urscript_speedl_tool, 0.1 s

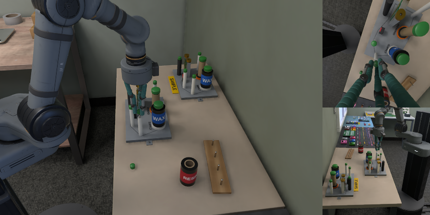R -78 579 713, 0 100 0, 31 0 95, 16. Base. Camera 718, 0 62 78, 100 0 0

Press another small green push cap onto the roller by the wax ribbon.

speedl(in_tool([-0.002, -0.001, 0.007, 0.00, 0.00, 0.00]), a=5)
rq_move(240)
set_base([0.000, 0.000, 0.00])
